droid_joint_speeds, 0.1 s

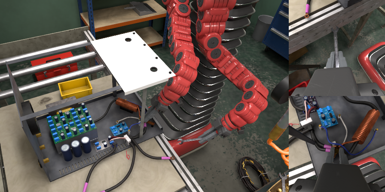R joints -85 21 13 9 -18 -33 86, 473 290 63, 44 -21 -87, -43 -90 0, 12. L joints 71 5 25 25 90 -35 -76, 291 481 22, 53 -26 -81, -43 -90 0, 9. Torso joints 677. Camera 856 863 916, -37 -59 -72, -87 48 6

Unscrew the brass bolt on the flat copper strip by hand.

[0.13, -0.20, 0.00, 0.28, 0.27, -0.07, -0.64, 1.00, -0.01, 0.00, 0.00, -0.01, -0.01, 0.00, -0.01, 1.00, 0.000]
